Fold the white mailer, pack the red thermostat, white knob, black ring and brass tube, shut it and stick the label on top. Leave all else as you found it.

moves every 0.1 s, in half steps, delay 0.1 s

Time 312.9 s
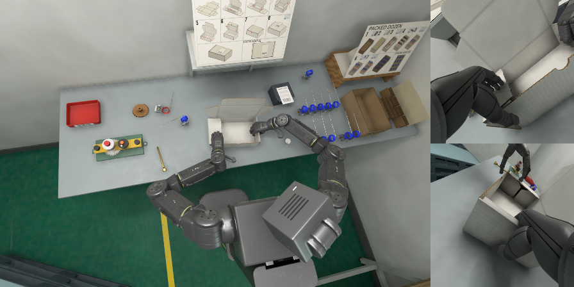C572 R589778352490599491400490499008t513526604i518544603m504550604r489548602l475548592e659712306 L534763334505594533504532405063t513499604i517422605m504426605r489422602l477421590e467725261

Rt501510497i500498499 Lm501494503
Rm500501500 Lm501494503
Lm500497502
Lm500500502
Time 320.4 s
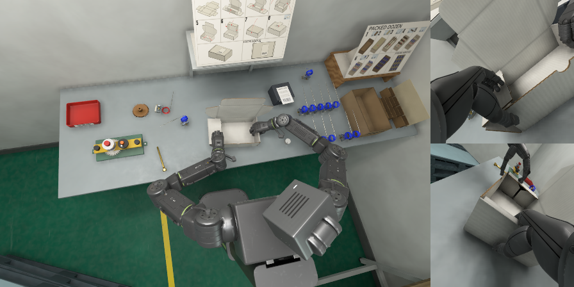C572 R590778352489599490401489499010t514529604i518549604m503555604r489551602l476553592e660712306 L535763335505594532504532405060t513499604i518423605m504432603r489422602l477421590e467725261

R499528496490502500500t502525489i499495498m500497499r500498499 Lm499508503
R499524496t503532483i499490496m500495499r500497499 Lm499506503
R497522496m500495498 Lm499504504
R497518496490502500500t504533483i500490496m500496499l501498499 Lm499502504
R497516496t504532482r501497499 Lm499500505
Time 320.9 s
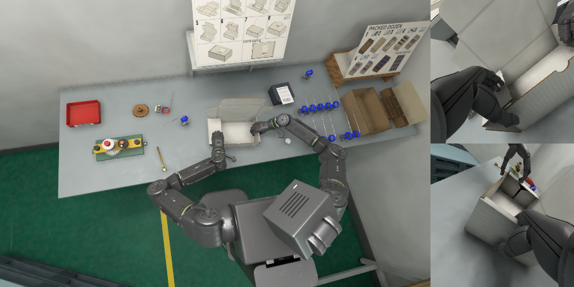C572 R590778351490599489401490499005t513531604i517547603m503550602r489550601l476553592e660711306 L535763335505594532504532405060t513499604i518423605m503431603r489422602l477421590e467725261

Lm499498505
R495520497 Lm499496505
R495524497 Lm499494505
R495526497 Lm500493505
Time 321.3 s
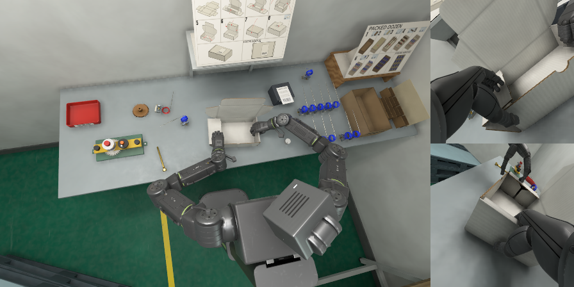C572 R590777351491599489400490498005t513531604i517548603m503550603r490550601l475552591e659711306 L535763335505594532504532405060t513499604i518423605m503430604r489422602l477421590e467725261

R495530497 Lm500491504
Lm500490504
Lm500489504
Lm499488503
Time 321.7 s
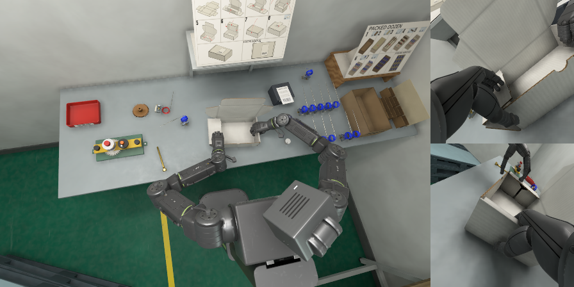C572 R590778351491599489400491498005t513531604i517548603m503550603r490550601l475552591e659711306 L535763334505594533504532405061t513499604i518423605m503428605r489422602l477421590e467725261

Lm499487503
Lm499487503
Lm500491502
R500504508500500500500
